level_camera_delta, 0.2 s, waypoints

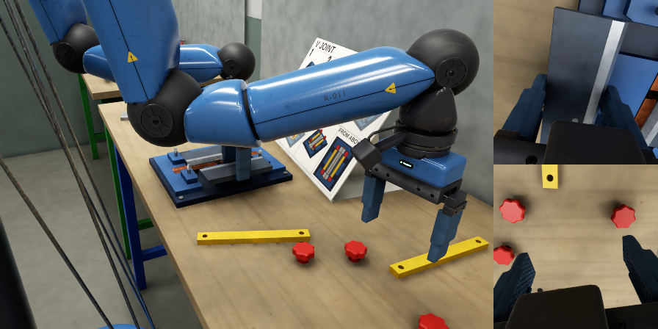R 214 323 440, 0 100 0, 59 0 -81, 94. L -20 394 758, 0 100 0, -46 0 89, 58. Base. Camera 1303, 0 45 89, 100 -1 0

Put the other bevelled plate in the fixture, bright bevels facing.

R499500500 L501511499500501500490 B500500500
